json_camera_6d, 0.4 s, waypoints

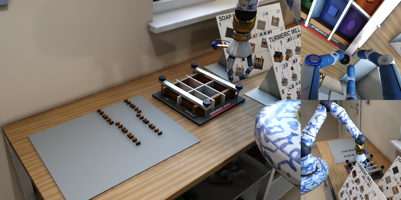R 326 -95 1164, 0 84 54, 70 -39 60, 32, tips 0 -24 146, 21 12 146, -21 12 146. Base. Camera 662, 1 -84 -54
{"arm": {"position": [0.326, -0.095, 1.164], "rotation": [-0.712, -0.381, 0.590, 0.702, -0.389, 0.596], "gripper": 0.032, "thumb": [0.000, -0.024, 0.146], "index": [0.021, 0.012, 0.146], "middle": [-0.021, 0.012, 0.146]}, "base": [0.000, 0.000, 0.000]}

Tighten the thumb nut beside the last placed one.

{"arm": {"position": [0.301, -0.110, 1.189], "rotation": [-1.000, 0.011, -0.020, -0.023, -0.544, 0.839], "gripper": 0.034, "thumb": [0.000, -0.025, 0.146], "index": [0.022, 0.012, 0.147], "middle": [-0.021, 0.012, 0.146]}, "base": [0.000, 0.000, 0.000]}
